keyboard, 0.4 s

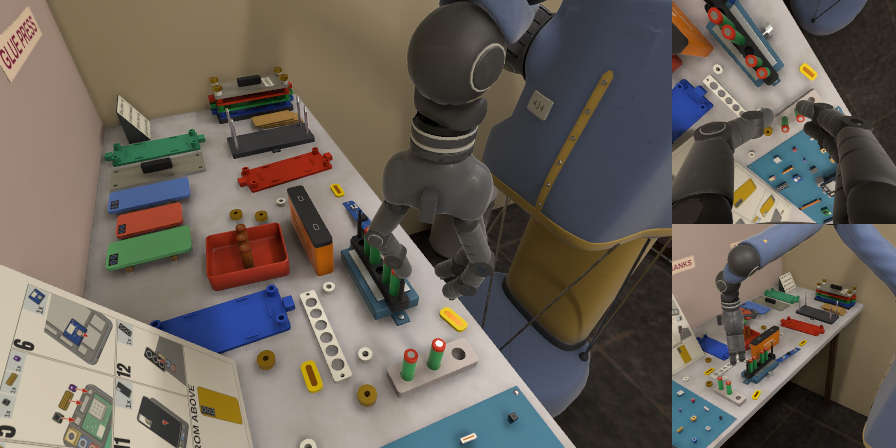R 101 371 332, 2 100 1, 94 -2 -34, 34, tips 0 -24 177, 15 25 178, -15 39 178. Camera 530, -2 66 75, 100 2 0

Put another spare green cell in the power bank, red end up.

> d15 f10 s41 e15 j1
